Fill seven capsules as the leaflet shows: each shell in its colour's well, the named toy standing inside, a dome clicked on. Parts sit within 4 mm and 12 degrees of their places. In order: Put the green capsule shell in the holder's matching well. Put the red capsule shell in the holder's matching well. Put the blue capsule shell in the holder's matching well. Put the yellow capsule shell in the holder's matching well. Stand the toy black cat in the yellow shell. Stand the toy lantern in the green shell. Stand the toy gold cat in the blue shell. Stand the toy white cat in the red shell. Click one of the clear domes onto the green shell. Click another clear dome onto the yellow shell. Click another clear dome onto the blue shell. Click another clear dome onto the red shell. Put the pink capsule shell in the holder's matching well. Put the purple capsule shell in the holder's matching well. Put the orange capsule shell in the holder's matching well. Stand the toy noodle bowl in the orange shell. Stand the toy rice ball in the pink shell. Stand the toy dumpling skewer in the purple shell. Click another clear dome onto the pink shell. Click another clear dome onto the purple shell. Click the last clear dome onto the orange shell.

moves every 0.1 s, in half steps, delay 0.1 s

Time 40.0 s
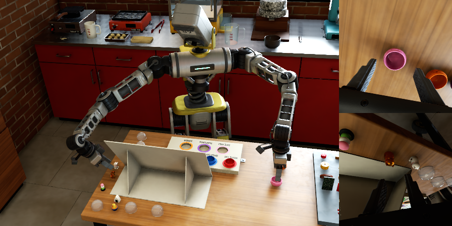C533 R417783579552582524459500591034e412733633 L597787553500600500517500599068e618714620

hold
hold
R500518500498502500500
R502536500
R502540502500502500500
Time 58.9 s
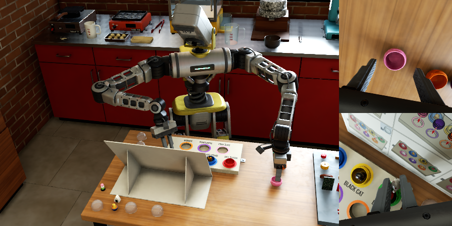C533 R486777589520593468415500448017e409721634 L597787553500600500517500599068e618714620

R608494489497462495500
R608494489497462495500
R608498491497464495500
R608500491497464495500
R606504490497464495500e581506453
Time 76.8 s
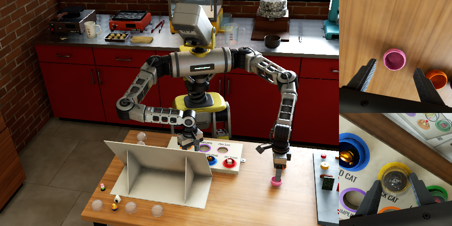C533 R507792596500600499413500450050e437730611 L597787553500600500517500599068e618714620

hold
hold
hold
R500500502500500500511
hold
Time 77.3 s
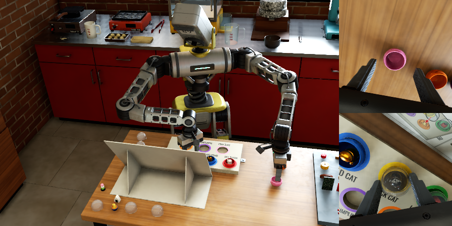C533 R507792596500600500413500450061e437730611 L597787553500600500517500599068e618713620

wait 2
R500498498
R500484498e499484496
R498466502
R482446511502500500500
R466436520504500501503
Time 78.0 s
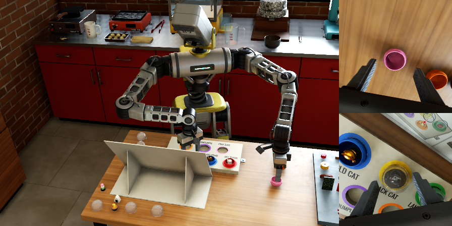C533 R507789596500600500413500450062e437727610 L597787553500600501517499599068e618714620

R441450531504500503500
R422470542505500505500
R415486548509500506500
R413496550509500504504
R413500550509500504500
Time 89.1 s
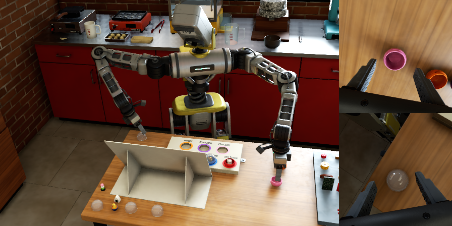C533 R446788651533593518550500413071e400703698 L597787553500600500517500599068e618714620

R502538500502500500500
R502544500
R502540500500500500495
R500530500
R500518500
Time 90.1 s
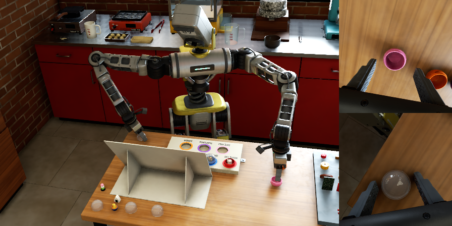C533 R446799651532593519550500413066e398705689 L597787553500600500517500599068e618714620

hold
hold
R500496500
R500480500
R502456498
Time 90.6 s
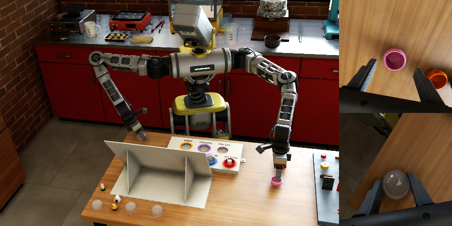C533 R446799651532593519550500413046e398705690 L597787553500600500517499599068e618714620

R510428492500500500490e509492538
R522412484e508504530
R543422466
R563442449
R578464438
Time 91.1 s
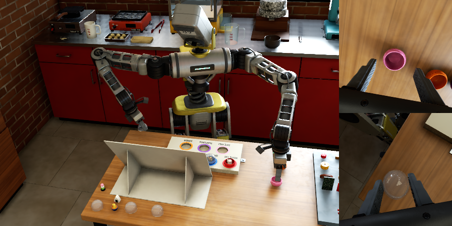C533 R451780647532593518549500413045e399705695 L597787554500600500517500599068e618714620

R585484433
R587494430
R587498430
R587500432e533528364
R588500434e543522374
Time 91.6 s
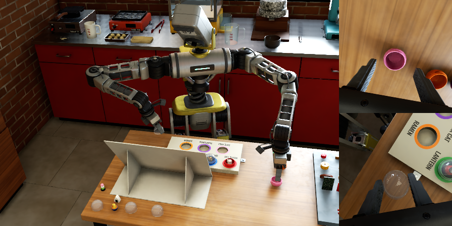C533 R473775629532593520550501413045e398714659 L597787553500600500517500599068e618714620

R590500434e556518381
R590502436e564514390
R591502441
R595500443
R596498448
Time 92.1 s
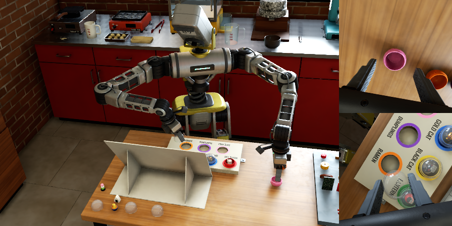C533 R498776611532593520550501413045e414719627 L597787553500600501517499599068e618714620

R598500450
R598502450
R597502452
R599506452
R597514454
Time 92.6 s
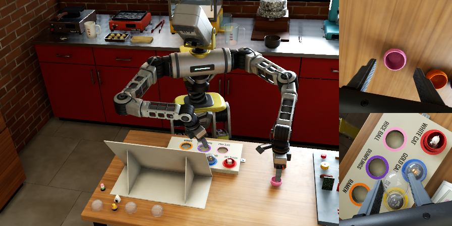C533 R525776597532593520550501413045e438722608 L597787553500600500517500599068e618714620

R594522455
R588528456
R570530465
R545526476
R521516488
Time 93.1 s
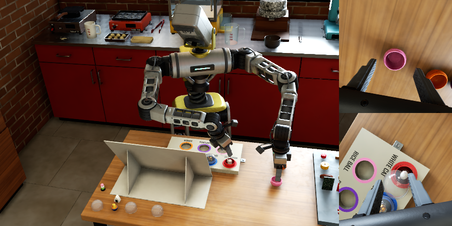C533 R549781586532593519550501413045e465726602 L597787553500600500517500599068e618714620

R505506495
hold
hold
R498514498 L500518500
R498528498 L498534498
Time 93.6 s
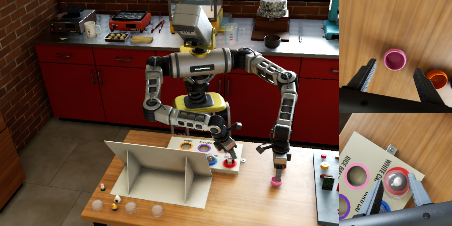C533 R552783584532593519550500413045e468727602 L597787553500600500517500599068e618714620

R498532500 L498540498
R500526500 L500536498500500500497
R500520500 L500526500
R500516500 L500518500
R500520500
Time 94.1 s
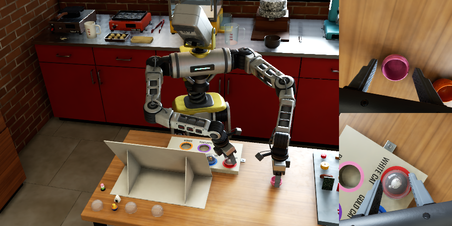C533 R552791584532593519550500413048e468730602 L597796553500600501517499599065e616719619

R500524500 L500502500
R498524500 L500500500500500500477
hold
hold
hold
R500520500
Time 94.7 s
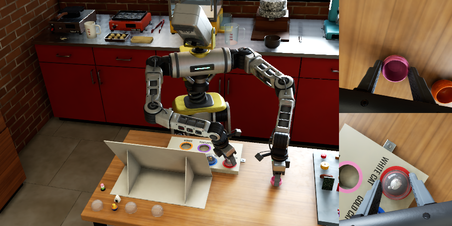C533 R552792584533592519550500413049e469731603 L597796553500600500517500599049e616719619

R500512500 L500504498500500500490
R500504500
hold
R500502500
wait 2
R500502500500500500513
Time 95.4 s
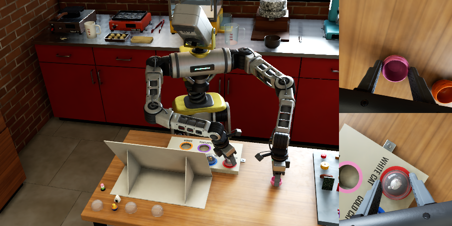C533 R552792584532593519550500413049e469731603 L597796553500600500517500599048e616719619

hold
hold
hold
R500488500 L502494500
R500468500 L502476500
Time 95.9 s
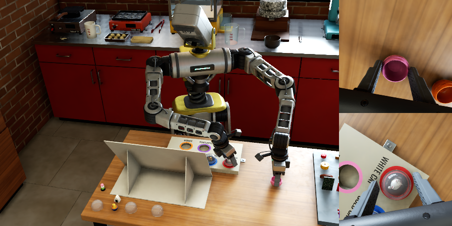C533 R552792584532593519550500413062e469731603 L597796553500600501517499599048e616719619

R496440499500502500500 L495450507
R491414502500506500500e481452492 L483430523
R476402506500514498497e456444495 L471434545
R455408511503526496500 L458456569
R431428517503534495500 L447478583
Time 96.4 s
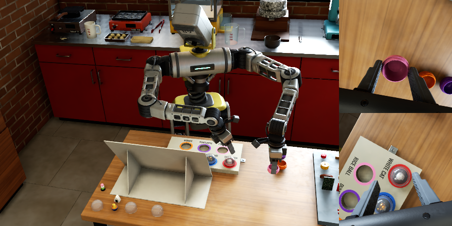C533 R546769586536592515539500408059e459719602 L591781562500600500517500599048e625709624

R414452522504538493500 L442492586
R403476526504540493496 L440498586
R397490525504542493500 L436500585e510484510
R395498524502542492500 L431500580
R395500526501540494500 L428502575
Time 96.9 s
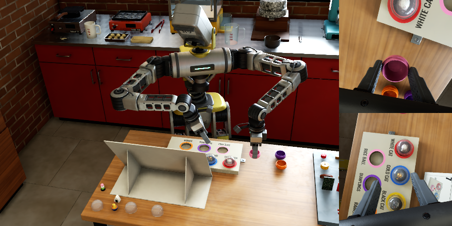C533 R523762591545589502506500400055e433716610 L577780583500600500517500599048e629705628

R395502526501540494496 L423502570
R395500524501540494500 L418502565
R395500524499540494500 L415508561
R395500524499540494500 L417514557
R393500524497540493496 L431516552
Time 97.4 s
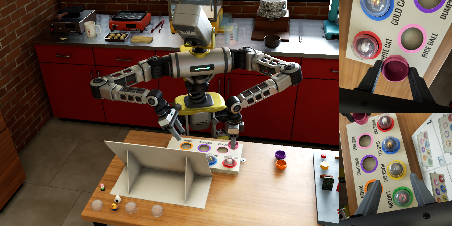C533 R491762599548586482464500407051e403715645 L552782603501600500517500599048e619705621

R393500524497540495500 L450514537e458502477
R393500524497540495500 L469510522
R391500523497540495500e489478647
R391500523497542495500 L498500502
R391498523497542495500
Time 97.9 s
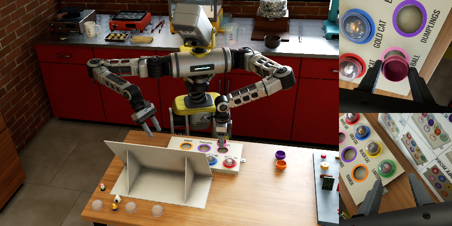C533 R462762606541582461431500427047e397709685 L545784609500600500517500599048e613706617

R389500525496540497497
R389500525495540497497e539488612
R389500525495542497500e543496602
R389500525495542497500e544498586
R389500527494540499500e544500568
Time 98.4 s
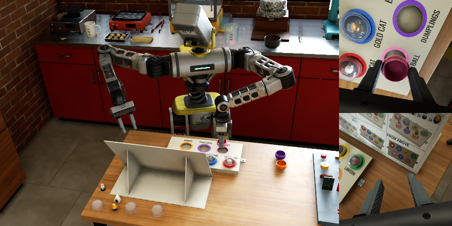C533 R435761612527579445410500456044e405706710 L545784609500600500517500599048e613706617

R389498527494540499500e540502557
R389498527494540499500e534504543
R389500527494540499500e528502534
R404500524494532499500e520504522
R427500518496520501500e512508513
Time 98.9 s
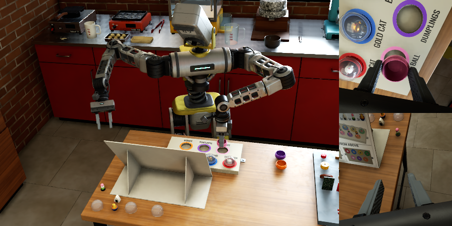C533 R405761620506575434400500492044e415706725 L545784609500600500517500599048e613706617

R455500511500510502500
R481498504
hold
hold
hold
hold
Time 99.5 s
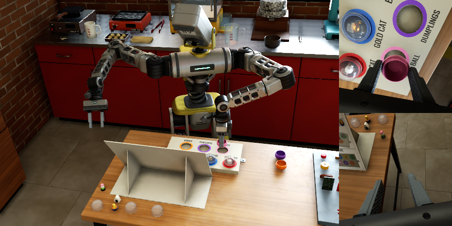C533 R397761622501575433400500498044e417707726 L545784609500600500517500599048e613706617

L504518499
L508536500
L506540499
L502536498
L500526500
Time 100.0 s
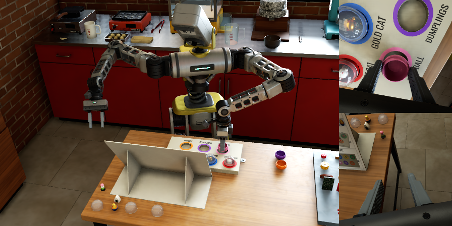C533 R397761622501575433400500498044e417707726 L546791608500600500517500599048e613709617

L500516500
L500508500
L500504500500500500511
hold
hold
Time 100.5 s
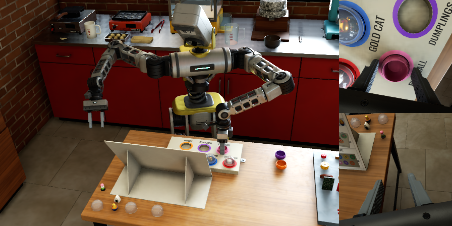C533 R397761622501575433400500498044e417707726 L546794608500600500517500599059e612712617

hold
L500496500
L500482500
L506466499
L529454496500494500500
L555452488500488500504
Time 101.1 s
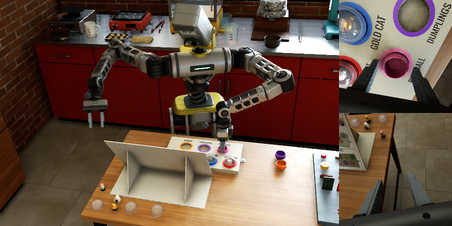C533 R397761622501575433400500498044e417707726 L547789608500600500516500599059e616708619

L580468485500478500500
L593484482500468500503e573484553
L600494481500464500500
L600498481500462500500
L601502483500462498500
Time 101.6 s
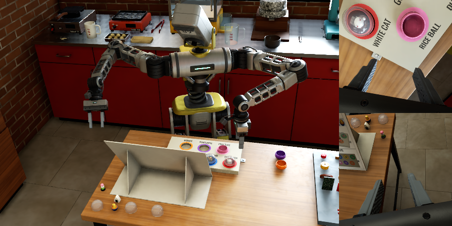C533 R397761622501575433400500498044e417707726 L568783604500600500494500600066e631704630

L602502481500464498500
L600504481500464500500
L600508481500464500503e538504556
L597512483500464498500e526504544
L591514483500466498500e521504539
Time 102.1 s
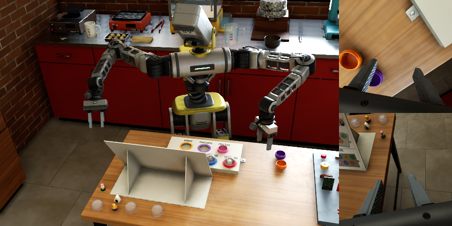C533 R397761622501575433400500498044e417707726 L596784599499600500459500591068e645706647

L570514487500476500500
L547510491500486500500
L524504494
hold
hold
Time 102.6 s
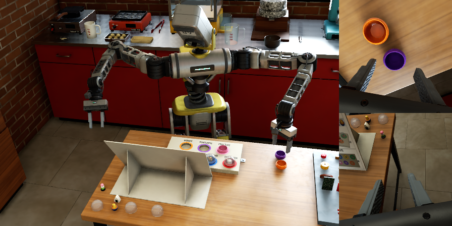C533 R397761622501575433400500498044e417708726 L612787596500600500442499582069e649708653

hold
L500518500
L500536500
L500540500500498500500
L500534498498498500496
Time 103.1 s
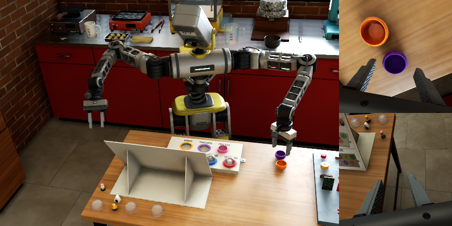C533 R397761622501575433400500498044e417708726 L612793596500600501442500582069e648710652

L500526500
L500518500
hold
L500502500
L500500500500500500477
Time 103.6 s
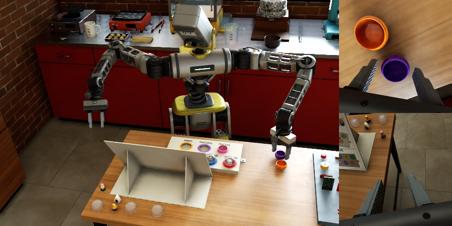C533 R397761622501575433400500498044e417708726 L612797596500600500442500581065e648711651

hold
hold
hold
L500498500
L500482500500500500490
L496464501
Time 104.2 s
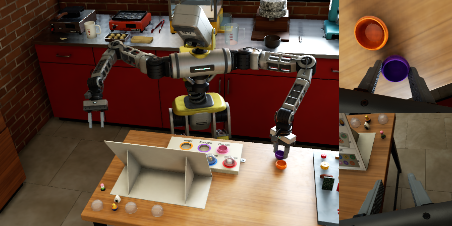C533 R397761622501575433400500498044e417708726 L612796596500600500442500581048e648711651

L473450505
L447446512
L424460515
L407482518e476484457
L400494521e468486447
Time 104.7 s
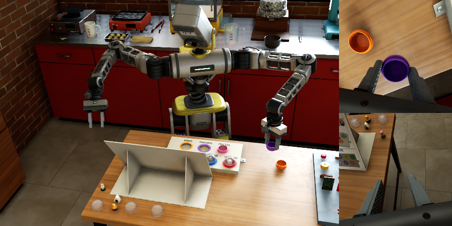C533 R397761622501575433400500498044e417708726 L599785598500600499442501581048e647707650

L400498521e459492441
L400500521
L398500519
L400502521
L400500521
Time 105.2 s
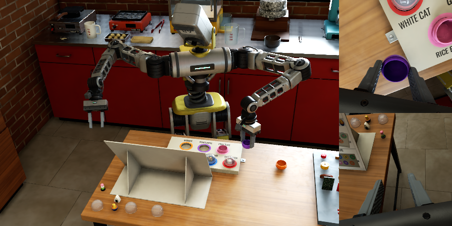C533 R397761622501575433400500498044e417707726 L571784604501600500442501581048e635706633

L400500521e428498443
L400500519e419498445
L400500519e416506451
L400500521e413508456
L402500521e409508464
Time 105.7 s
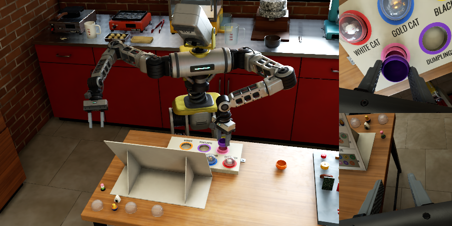C533 R397761622501575434400500498044e417707726 L541784610500600500442501581048e609707616

L407500518e410506472
L428500514
L451498509
L476500506
hold
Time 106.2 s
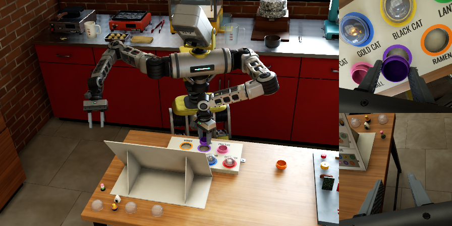C533 R397761622501575433400500498044e417708726 L524784614500600500442501581048e594708611

L500500500
hold
L500502500
L500516500
L502532500
L502538500
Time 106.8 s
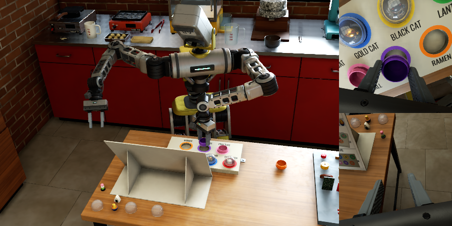C533 R397761622501575433400500498044e417708726 L524787614500600500442500581048e593709611

L502534500
L500526500
L500516500
L500508500
L500502500502500500512
